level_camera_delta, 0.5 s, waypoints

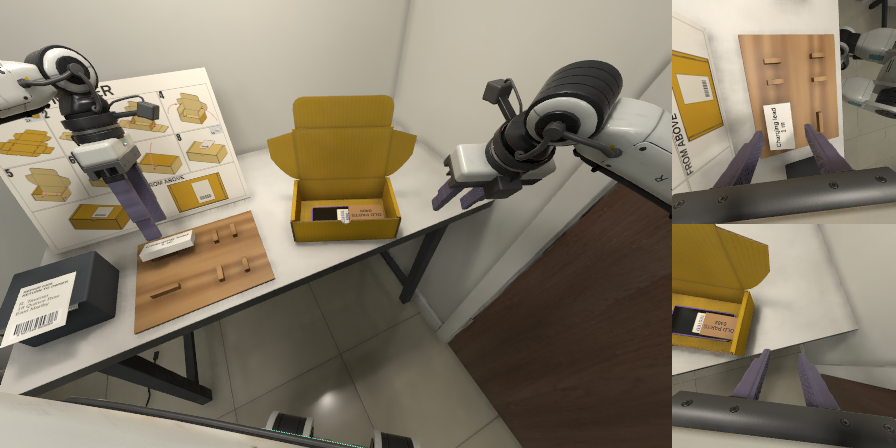R 228 349 363, -2 91 41, 100 0 6, 47. L -357 378 332, 14 95 -28, 42 -31 -85, 70. Base. Head 9 49. Camera 1209, 0 75 66, 100 0 0

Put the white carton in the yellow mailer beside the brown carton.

R500500500 L504547492500499500501 B500500500 E499500
